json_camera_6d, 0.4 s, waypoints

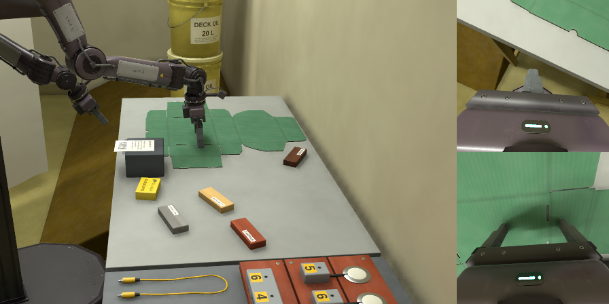R -97 -50 1881, 6 90 44, 13 43 -90, 110. L -430 -108 1955, 48 64 60, 48 39 -79, 0. Base. Camera 776, 3 -90 -43
{"right": {"position": [-0.097, -0.050, 1.881], "rotation": [0.990, -0.113, 0.086, 0.126, 0.427, -0.895], "gripper": 0.110}, "left": {"position": [-0.430, -0.108, 1.955], "rotation": [0.737, -0.665, 0.118, 0.477, 0.389, -0.788], "gripper": 0.000}, "base": [0.000, 0.000, 0.000]}

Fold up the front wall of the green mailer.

{"right": {"position": [-0.108, -0.050, 1.898], "rotation": [0.981, -0.131, 0.145, 0.188, 0.426, -0.885], "gripper": 0.110}, "left": {"position": [-0.429, -0.108, 1.956], "rotation": [0.735, -0.668, 0.118, 0.480, 0.388, -0.787], "gripper": 0.000}, "base": [0.000, 0.000, 0.000]}
